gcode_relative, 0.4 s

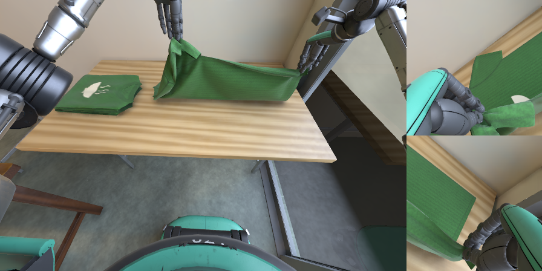R 668 -343 991, -1 0 -100, 100 0 -1, 0, tips 17 38 125, 22 52 126, 9 51 126, -12 47 122, -28 49 109. L 668 114 1091, -1 0 -100, -100 -2 1, 0, tips 13 -42 124, 21 -52 126, 1 -52 125, -12 -47 122, -28 -49 110. Base. Head 3 46. Camera 144 4 1261, 58 4 -81, 5 -100 -1

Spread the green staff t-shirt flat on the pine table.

T2 G91 G1 X0.0 Y-0.2 Z1.5
